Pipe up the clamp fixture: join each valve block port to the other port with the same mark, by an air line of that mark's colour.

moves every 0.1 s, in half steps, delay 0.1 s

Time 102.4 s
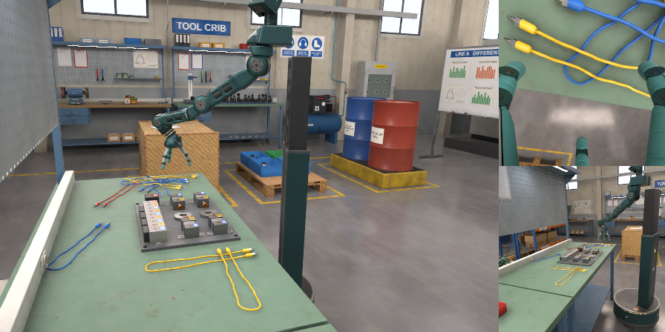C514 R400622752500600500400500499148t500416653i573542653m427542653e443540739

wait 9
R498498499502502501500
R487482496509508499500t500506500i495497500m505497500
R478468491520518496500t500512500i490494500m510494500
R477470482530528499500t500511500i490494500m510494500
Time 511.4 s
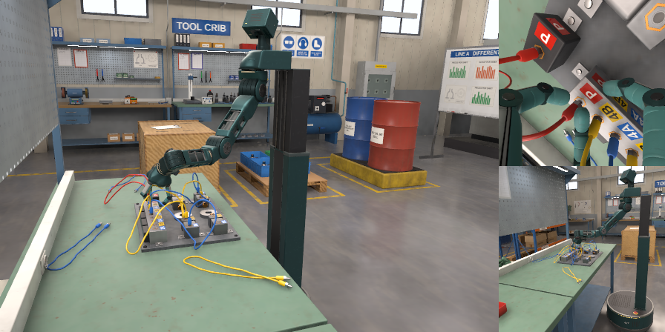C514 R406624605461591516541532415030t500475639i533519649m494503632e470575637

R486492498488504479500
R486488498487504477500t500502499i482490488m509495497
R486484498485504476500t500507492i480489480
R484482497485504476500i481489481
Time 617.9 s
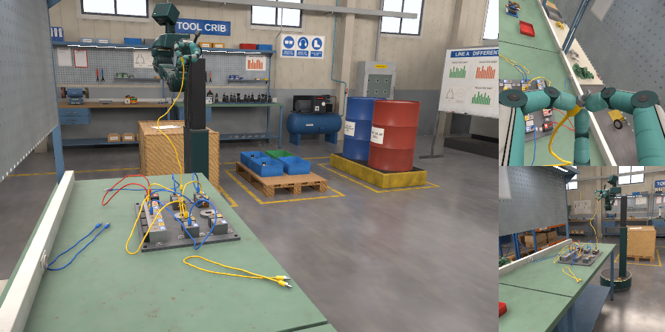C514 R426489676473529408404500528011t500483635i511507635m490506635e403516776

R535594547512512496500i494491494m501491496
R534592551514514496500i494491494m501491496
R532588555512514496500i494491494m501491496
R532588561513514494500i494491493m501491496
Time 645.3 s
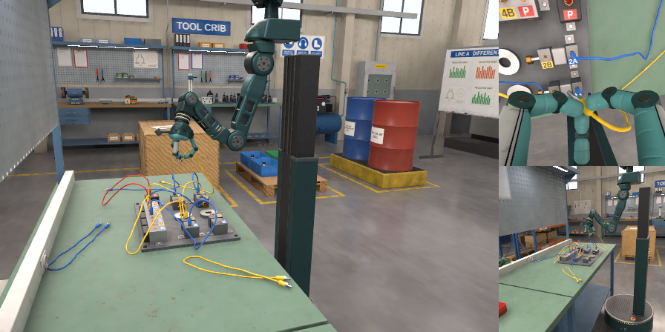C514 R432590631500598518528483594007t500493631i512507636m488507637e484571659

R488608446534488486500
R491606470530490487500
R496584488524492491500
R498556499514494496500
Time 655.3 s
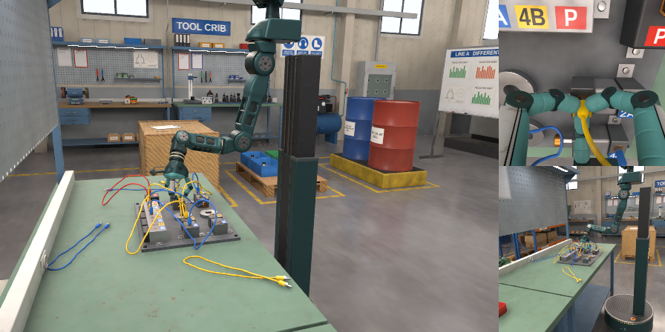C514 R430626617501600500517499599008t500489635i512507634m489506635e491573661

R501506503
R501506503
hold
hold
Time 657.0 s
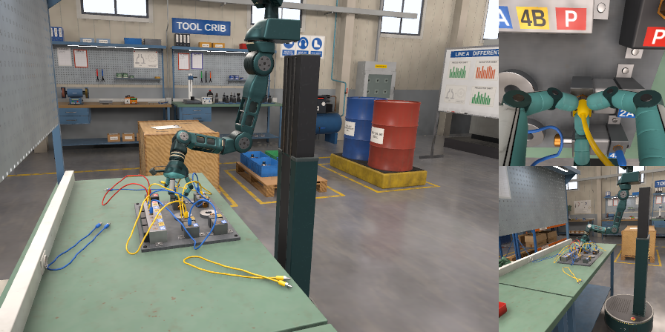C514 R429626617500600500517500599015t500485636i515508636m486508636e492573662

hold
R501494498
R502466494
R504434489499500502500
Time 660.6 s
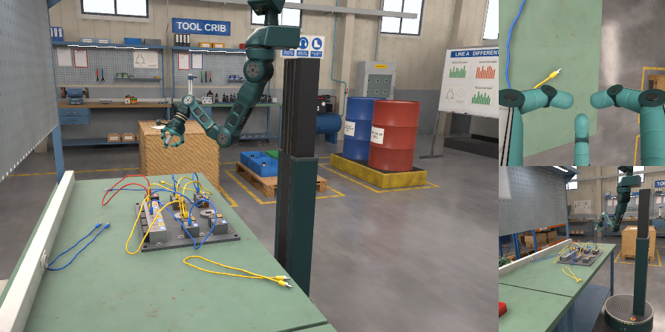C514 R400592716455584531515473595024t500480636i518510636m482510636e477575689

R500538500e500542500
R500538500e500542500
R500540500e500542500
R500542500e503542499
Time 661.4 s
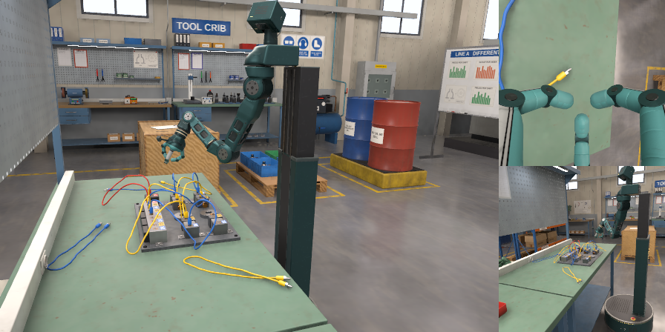C514 R400611716455584531515473595024t500480636i518510636m482510636e477593688

R500540500e503540499
R500538500e500540500
R500538500e500540500
R500538500e500540500
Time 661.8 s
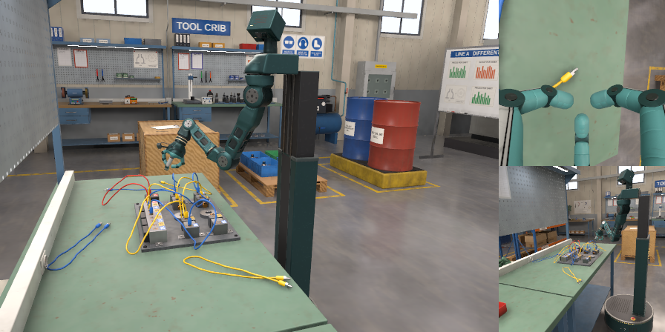C514 R400619716455584531515473595024t500480636i518510636m482510636e477602688

R500538500e501540498
R500536500e500540500
R500530500e497538501
R500520500e495530503
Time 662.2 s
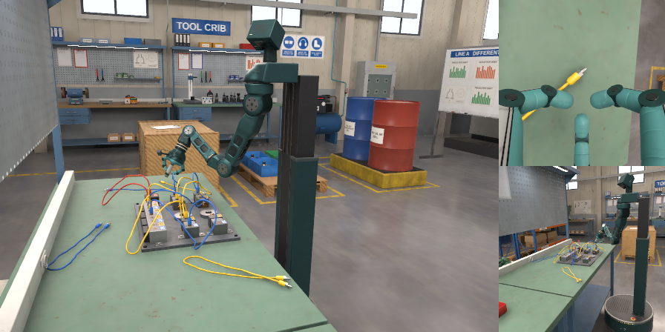C514 R400628716455584531515473595024t500480636i518510636m482510636e477610688

hold
hold
hold
R501502498
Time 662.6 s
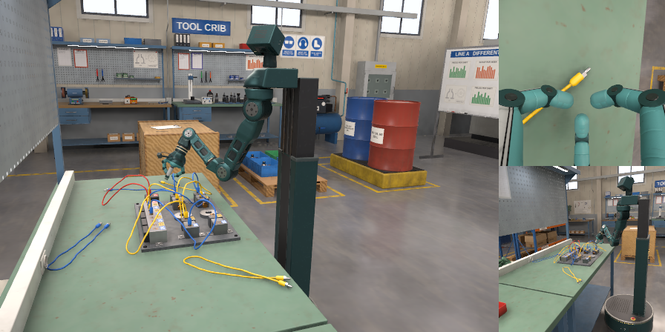C514 R400630716455584531515473595024t500480636i518510636m482510636e476614689

hold
R496502501
R482510503
R469520505500498500500
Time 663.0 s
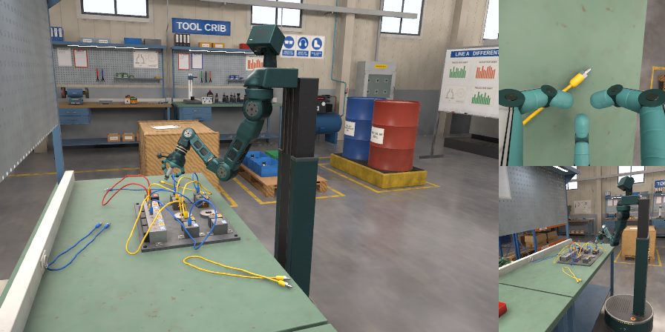C514 R399630716455584531515473595024t500480636i518510636m482510636e476614689

R462524506
R464522507501498503500
R478522503
R494520500
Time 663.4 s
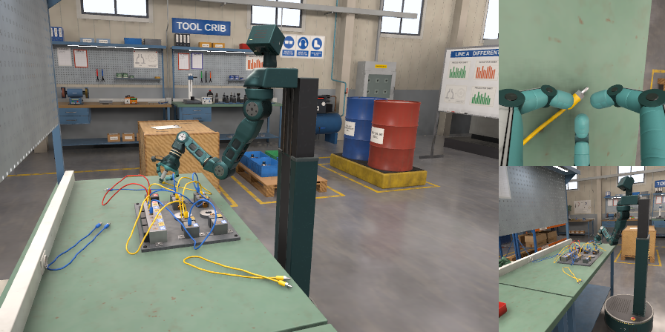C514 R391635717455584531514473595024t500480636i518510636m482510636e473612690

R500516500500500500500
R502510501
R500506500
R500502500
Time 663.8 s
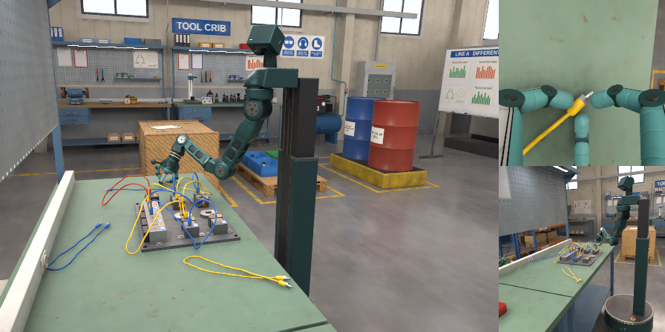C514 R391638717454584531514473595024t500480636i518510636m482510636e473613689

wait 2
Rt500505500i496498500m504498500
hold
Rt500505500i496498500m504498500
Rt500504500i496498500m504498500
Ri496498500m504498500
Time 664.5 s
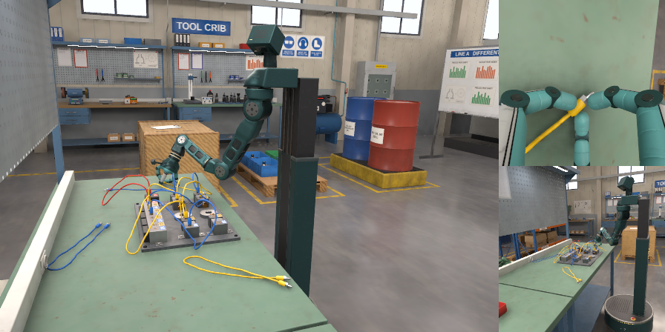C514 R391639717455584531513473595016t500485636i514508636m486508636e473613689

Rt500500499i498499499m502499499
Rt500503497i495497496m506496495
Rt500507494i492495492m510494491
Rt500508494i491495493m511494491
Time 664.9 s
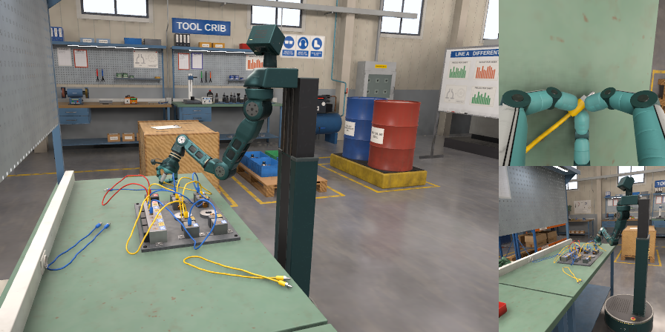C514 R391639717454584531514473595012t500485636i511506635m487508636e473613689

Rt500510494m512493491
R500496500t500507496i500500501m509495494
R500492500t500505497i503502504m507496496
R500484500t500506496i503501504m508495494
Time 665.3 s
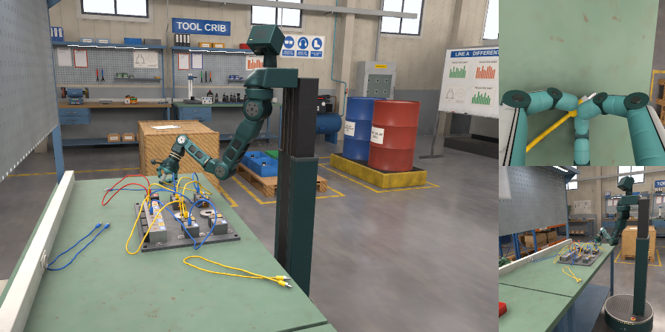C514 R391638717454584531514473595004t500486636i503502628m488507636e473613689

R500474500i501501503
R501460498496500501500i500500501m509495493
R501442498488502504500
R499424483481506506500i499499500
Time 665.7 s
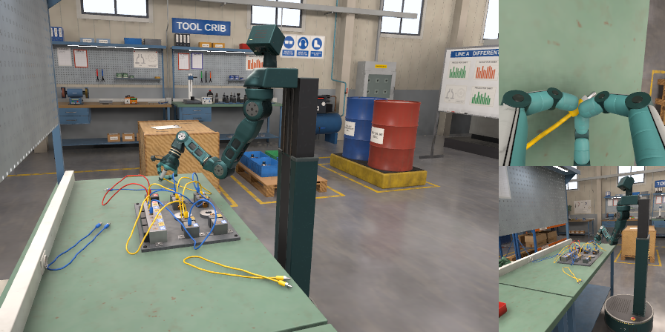C514 R391633717454584529514474596006t500486636i505503630m487507637e472611690

R498412455472508508500t500507495
R496414429470506507500m510494492
R495426412472504503500t500508494i498499500m511493491
R497438400475502500500m512493491
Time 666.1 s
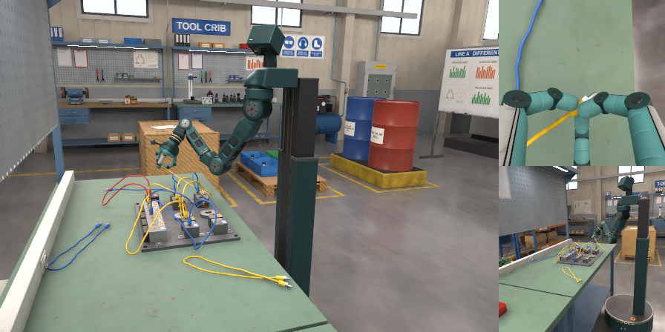C514 R391615708451586516519493598005t500486636i504502629m488507637e466608693

R496444396477500499500
R498448392478498495500i500500502
R498450392480496491500
R498450392480494489500
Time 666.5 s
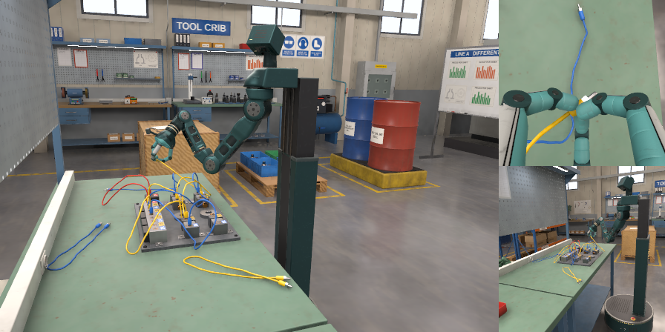C514 R391602684452588501520509598003t500486636i502501628m488507637e460605688

R497448394481494487500i502500503m511494491
R497448394482492486500
R497450394482492484500
R500454391485490480500
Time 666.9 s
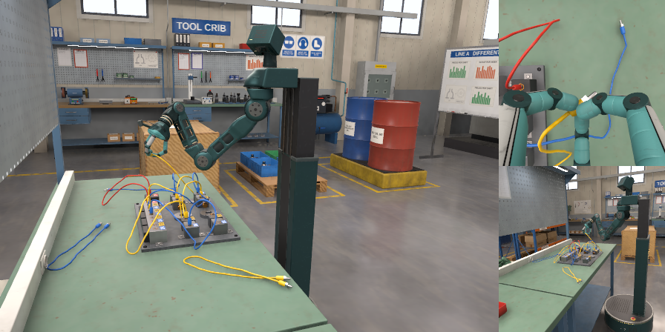C514 R391591660462591487517521596004t500486636i502501628m488507637e450598680

R505460388488488479500i502501503m510494491
R510468385490488478500i502501504
R517478385493488477500
R521490385494486475500
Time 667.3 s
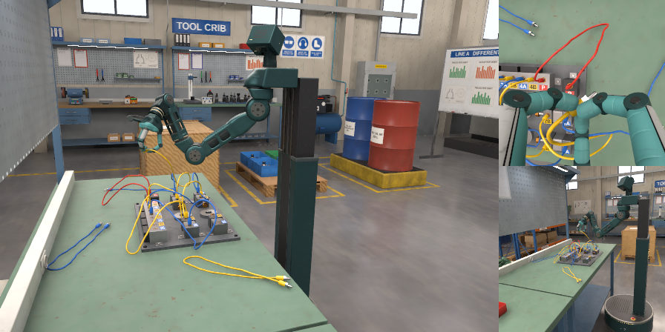C514 R393582635478595476513527595004t500486636i503502629m488507637e441589667

R524500384495486475500
R526508384497488478500
R527512385497488478500
R529516385497488478500
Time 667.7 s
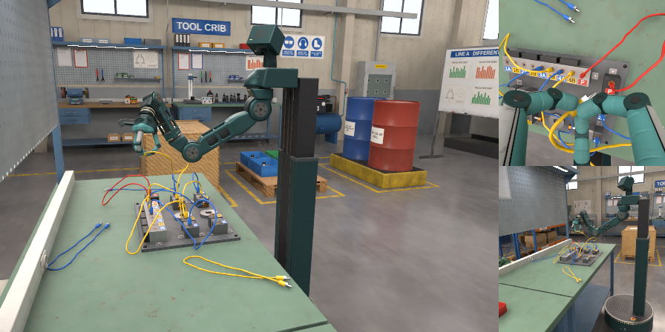C514 R399581610499596473508527596004t500486636i503502629m488507637e440583652

R527516385496490480500
R527522385496490480500
R531530388499490479500i503500504m510493491
R535546400499490479500
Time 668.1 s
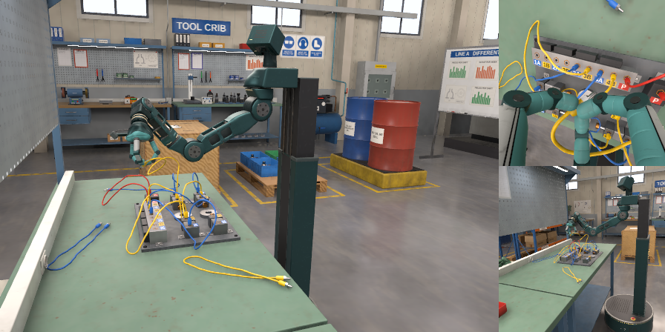C514 R406585584518594472505528596004t500486636i503502629m488507637e442579638

R538568416497490478500
R536588440497490476500
R530604466499490477500i503500504m510493491
R520600485498492480500i502500504
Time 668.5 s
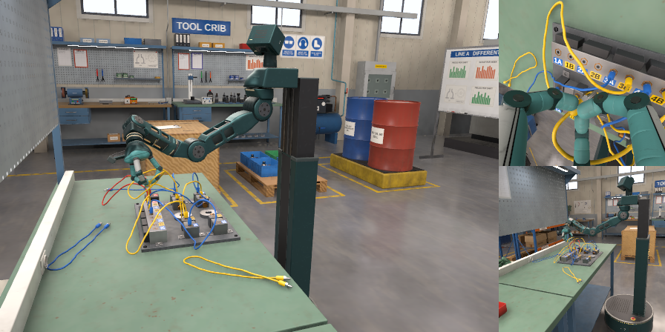C514 R416600565537589474502527596004t500486636i503502629m488507637e446578630

R509582499499494485500i502500504m510493490
R503552505499496491500i502500504m510493490
R499522504t500509494i498499501m512493491
hold
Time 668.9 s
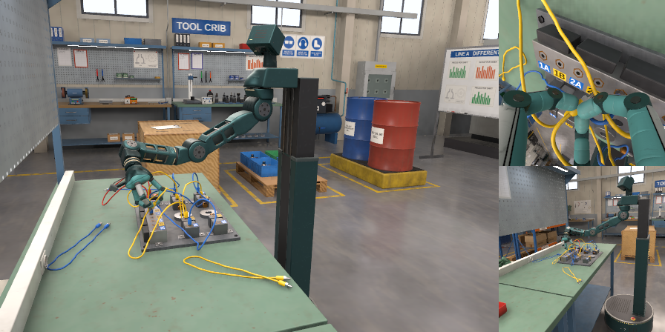C514 R419617564549584477500527596004t500486636i503502629m488507637e446578630

R499500502
hold
Rt500509495i501500503m511494492
R503508499t500508495i502501503m510494493
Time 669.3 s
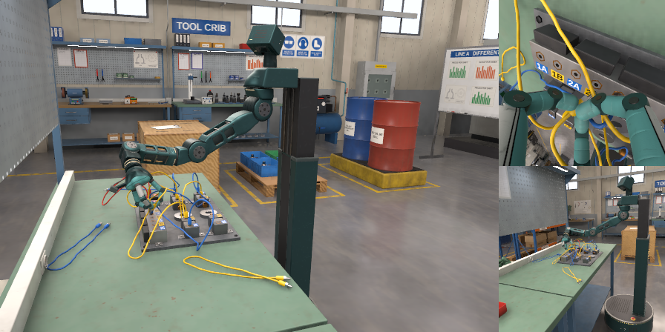C514 R419617564549584476500527596003t500486637i501501628m488507637e446578630

R509520497499500497500t500507496i502501504m509495494
R510524495499500496500i503502504m508495494
R506520496t500506497i504502505m507496495
R503514499m507496496
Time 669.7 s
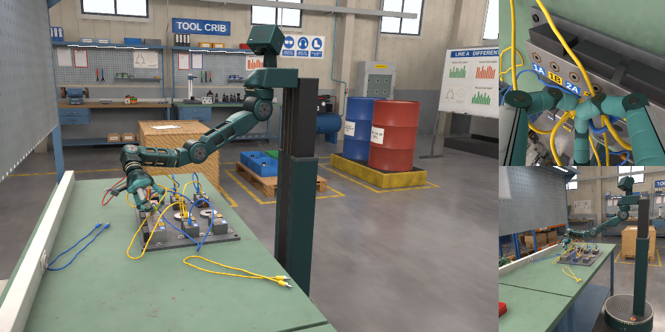C514 R420620564550583476500527596003t500486637i502501629m488507638e447579630

R500512500t500505497i504502505m506497496
R500510500i504502504
Rt500504498i504503505m505497497
Ri505503505
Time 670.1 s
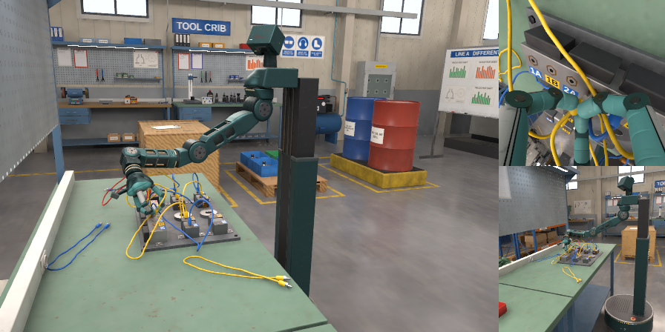C514 R420622564550583476500527596005t500486638i503502631m488507638e447578630

Rm504498497
Rt500503498
R500506500
R497506501501500503500m504498498
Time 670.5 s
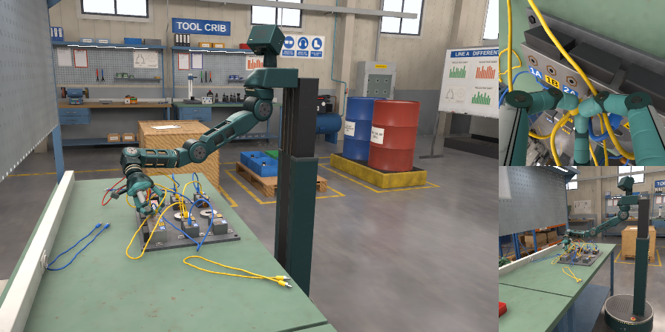C514 R420622563550583476500528596006t500486638i505503631m487507638e447579630

R493506502503500505500
R492506504504500508500
R492504504505500510500
R492506506505502510500
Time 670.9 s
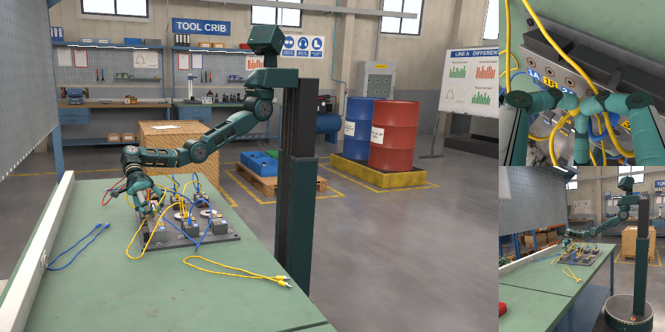C514 R419622564546586478499526597007t500486638i506504633m487507639e447579629

R490506505506502508500
R490506505506500508500
R490504505503500509500
R492506506503500509500
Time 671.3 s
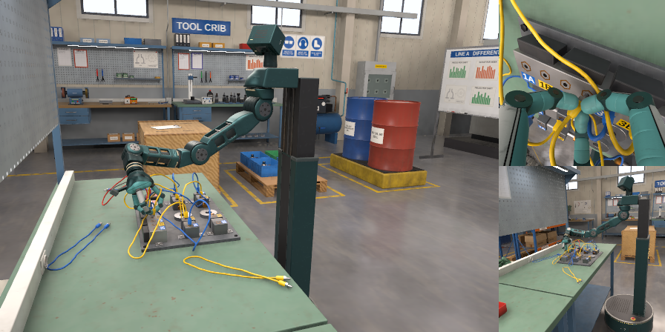C514 R417622564540589480498522597008t500486638i507504635m487508639e448580629

R494506506504500508500
R497506503501500504500
Rm505497497
hold
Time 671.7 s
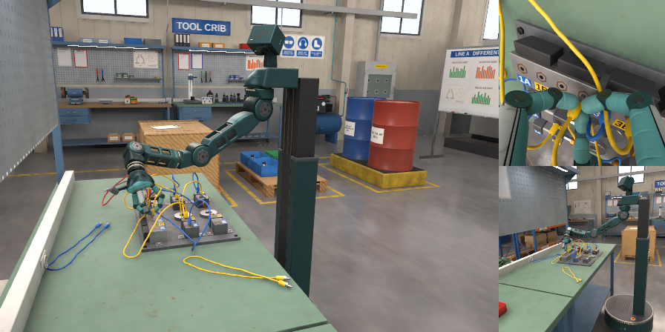C514 R417623565536591481497521598009t500486638i507504635m487508639e449582630

hold
R496510505494500504500t500504497
R496514505490500505500m506497496
R497514503503500499500t500505497i500500501
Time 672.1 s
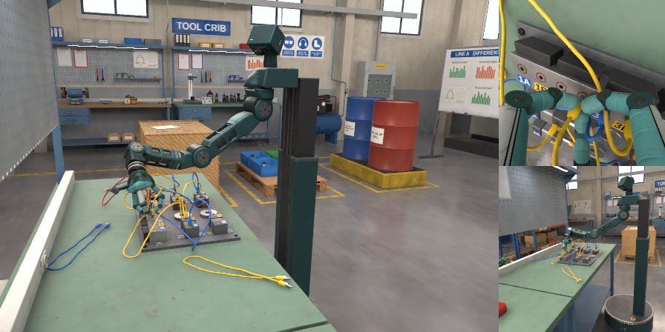C514 R417623565534591478496524597009t500486638i507504635m487508638e450584630

R498512499515500492500t500506497i499499500m507496496
R498512499505500497500t500507496i497498498m509495495
R499514504492500506500
R498512506494500504500i499500499m508495495
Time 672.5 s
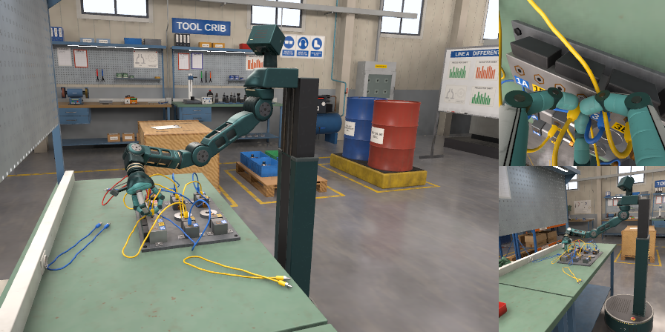C514 R416624565536591480497522597007t500486638i505503633m487508638e449582629

R499510504503500499500t500506497i501501501m508496496
R497506501m507496496
R497502501t500505497i502501501
R497500501m506496496
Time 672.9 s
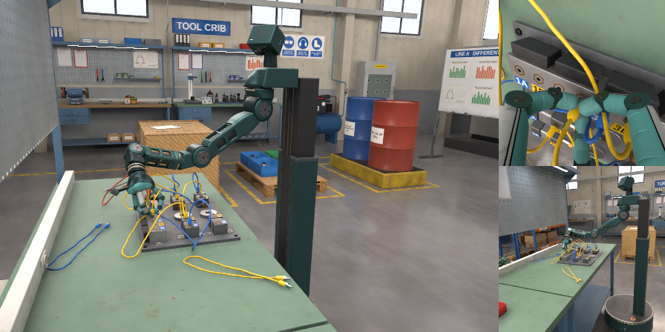C514 R416624565535591480497523597006t500486638i505503633m487508638e450583630

Ri502501502m506497497
Rt500504497i502501502
hold
Ri502501501
Rt500503497i503502501m504498497
Rt500500498i506503502m501499498
Rt500498498i507504502m499500498
Rt500498499i507504502
